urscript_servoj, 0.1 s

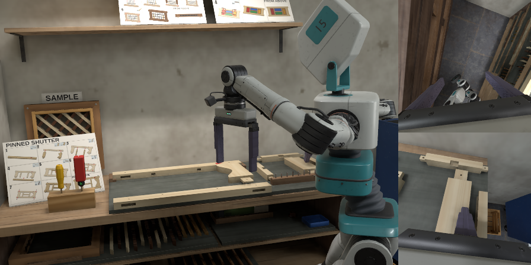R joints 99 126 -116 134 -135 71 73, 247 -572 66, 26 -41 -87, -82 -57 2, 0. L joints 148 81 -117 111 -71 115 -86, 329 421 306, 0 0 -100, 88 -47 1, 128. Torso joints 336. Base. Camera -14 1515 620, 38 -91 -19, -92 -38 -4
servoj([1.7237, 2.1922, -2.0196, 2.3382, -2.3614, 1.2437, 1.2792]) # right
rq_move(255) # right
servoj([2.5787, 1.4215, -2.0370, 1.9336, -1.2347, 2.0113, -1.5092]) # left
rq_move(0) # left
set_torso([0.336])
set_base([0.000, 0.000, 0.0000])

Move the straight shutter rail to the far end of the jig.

servoj([1.7163, 2.1994, -1.9995, 2.3499, -2.3509, 1.2516, 1.2746]) # right
servoj([2.5804, 1.4216, -2.0359, 1.9323, -1.2338, 2.0137, -1.5099]) # left
